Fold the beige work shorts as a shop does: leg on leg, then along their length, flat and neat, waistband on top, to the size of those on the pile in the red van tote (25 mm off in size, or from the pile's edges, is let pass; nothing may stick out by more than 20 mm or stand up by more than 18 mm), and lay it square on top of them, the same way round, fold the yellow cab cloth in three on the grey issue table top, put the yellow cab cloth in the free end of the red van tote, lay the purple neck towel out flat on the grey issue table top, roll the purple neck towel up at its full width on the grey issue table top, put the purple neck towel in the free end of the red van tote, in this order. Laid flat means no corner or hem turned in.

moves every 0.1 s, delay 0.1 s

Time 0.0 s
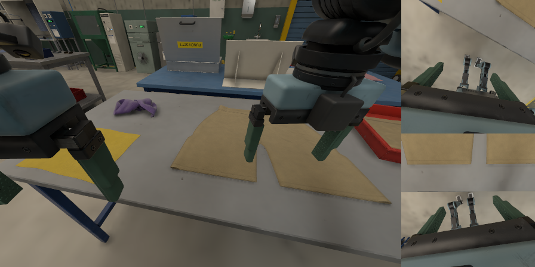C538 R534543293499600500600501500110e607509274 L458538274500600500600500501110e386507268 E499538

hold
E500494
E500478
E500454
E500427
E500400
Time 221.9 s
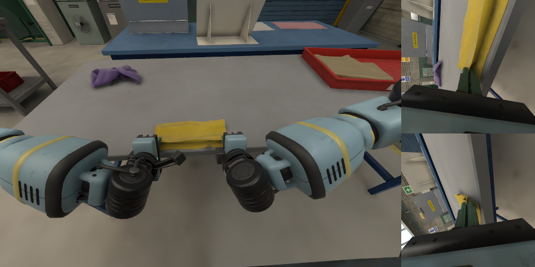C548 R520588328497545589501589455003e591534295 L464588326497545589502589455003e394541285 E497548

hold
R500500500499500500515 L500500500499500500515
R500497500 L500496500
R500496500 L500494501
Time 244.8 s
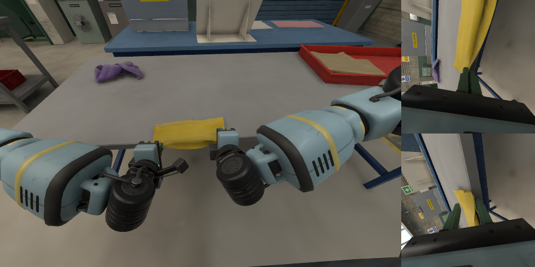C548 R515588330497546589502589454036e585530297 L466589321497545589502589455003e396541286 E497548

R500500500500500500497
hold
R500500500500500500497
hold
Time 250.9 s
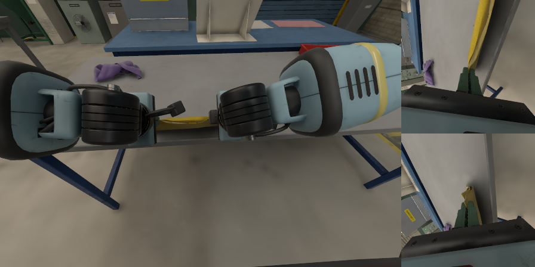C548 R515572335498572569503569428003e592516291 L466570330498571570502570429003e392524281 E497548

R500478515489500499500 L499477517488500499500
R499478515489500499500 L499477517488499500500
R499479513489501499500 L499477514489499500500e511486503
R500478511490501499500 L499477512490500500500e512486503
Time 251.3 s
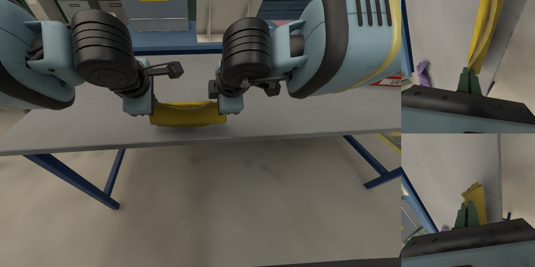C548 R515562341498583555503555417003e590512290 L465560337498583556503556417003e394519282 E497548

R500477508491500499500 L500476509491500500500e513486503
R500478505492500500500 L500478507491500500500
R500479504493500500500 L500477505493500500500
R500481503493500499500 L500479503493500500500
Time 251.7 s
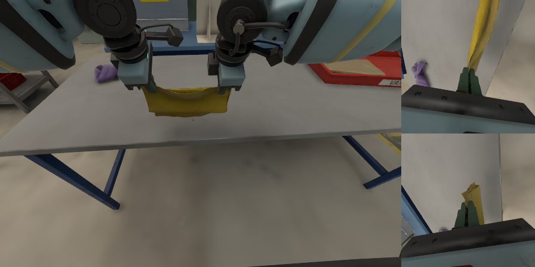C548 R515554345498590543503543410003e586509291 L465551342498590543503543410003e400514283 E497548

R500483502494500499500 L499482502494499500500
R500486501496500500500 L499486502496499500500
R500492501498500500500 L500492501498500500500
hold
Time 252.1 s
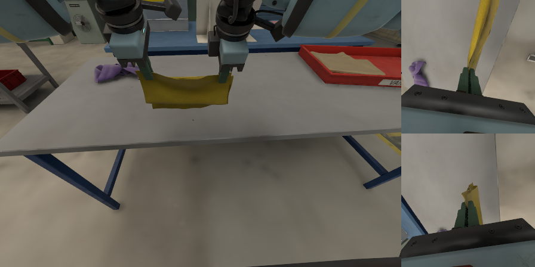C548 R515546346498594535504535406003e583507291 L465543343499594535504535406002e404511284 E497548

L500500500
hold
hold
hold
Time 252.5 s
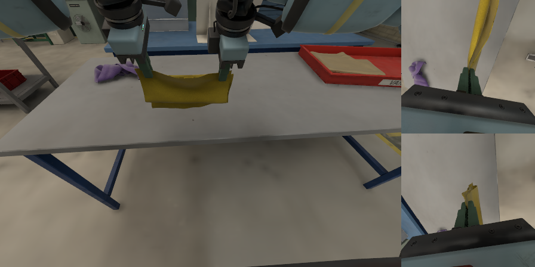C548 R515546346499594534504534406003e583507291 L465542343499594534503534406002e404510284 E497548

hold
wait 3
R500494505 L500494505
R500487509 L500487510
R499483512 L500483512
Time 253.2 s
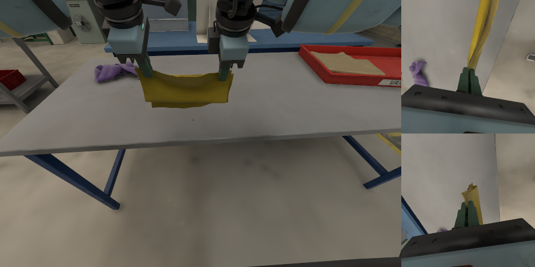C548 R515545346499594534504534406003e582506291 L465541343499594534503534406002e405510284 E497548

R499485511 L499485511
R499490507 L499490507
hold
hold
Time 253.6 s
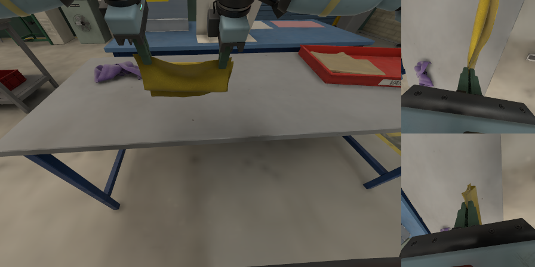C548 R514539351499594534504534406003e579505291 L465536348499594534503534406002e408508285 E497548

hold
hold
hold
B501498500
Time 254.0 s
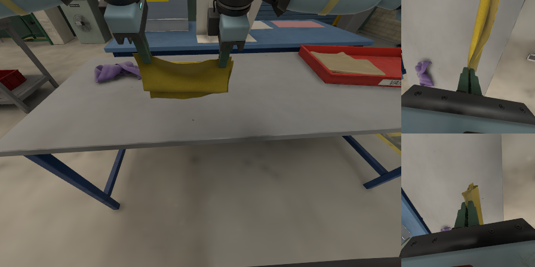C548 R514539351499594534504534406003e578505291 L465535348499594534503534406002e408508285 E497548

B502497500
B503495499
B503494499
B504492499
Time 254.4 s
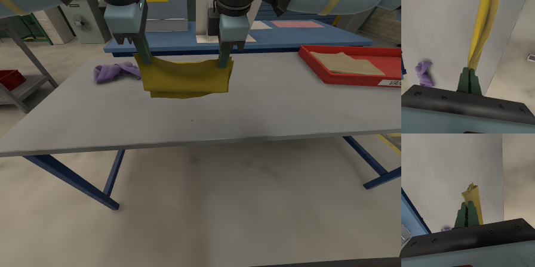C548 R514539351499594534504534406003e579505291 L465535348499594534503534406002e408508285 E497548

B504491499
B505489499
B506488499
B507487499
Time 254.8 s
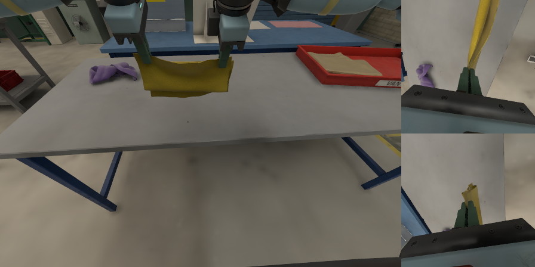C548 R514539351499594534504534406003e579505291 L465535348499594534503534406002e408508285 E497548

B507485498
B508484498
B509483498
B510481498
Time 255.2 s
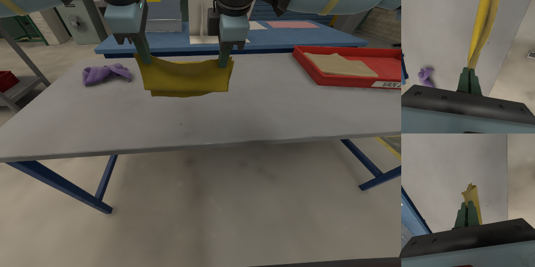C548 R515539351499594534504534406003e579505291 L465535348499594534503534406002e408508285 E497548

B510480498
B510478498
B511477498
B512476498
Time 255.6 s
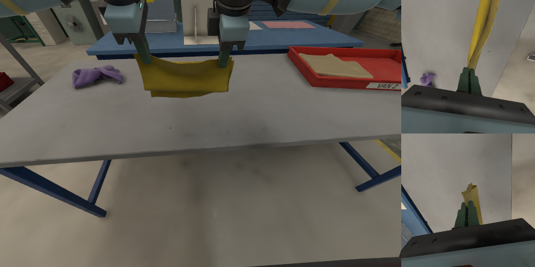C548 R514539351499594534504534406003e579505291 L465535348499594534503534406002e408508285 E497548

B513475497
B513474497
B513473497
B514471497
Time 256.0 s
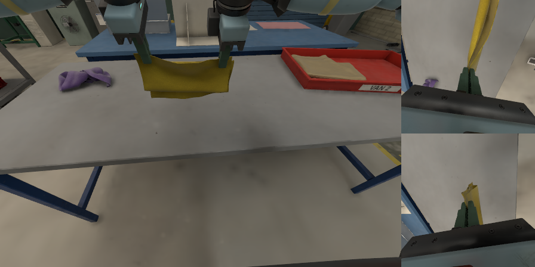C548 R514539351499594534504534406003e579505291 L465535348499594534503534406002e408508285 E497548

B515470497
B515469497
B516469497
B516468497
